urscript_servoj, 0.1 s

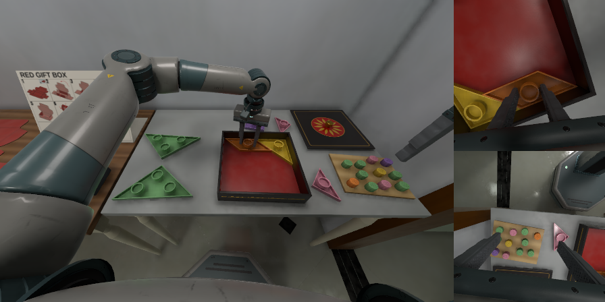R joints 158 80 -132 122 -68 106 -139, 392 -473 1010, 0 0 -100, 0 100 0, 128. L joints 97 7 -101 86 -82 80 -116, 604 -56 816, 0 0 -100, 23 97 0, 49. Torso joints 567. Base. Camera 133 3 1290, 66 5 -75, 7 -100 0
servoj([2.7544, 1.3978, -2.2995, 2.1266, -1.1855, 1.8542, -2.4281]) # right
rq_move(0) # right
servoj([1.6965, 0.1307, -1.7693, 1.5057, -1.4349, 1.3961, -2.0238]) # left
rq_move(158) # left
set_torso([0.567])
set_base([0.000, 0.000, 0.0000])

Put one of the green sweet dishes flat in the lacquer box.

servoj([1.7193, 0.1414, -1.7566, 1.5148, -1.4145, 1.4149, -2.0056]) # left
rq_move(146) # left
set_base([0.000, 0.000, 0.0004])
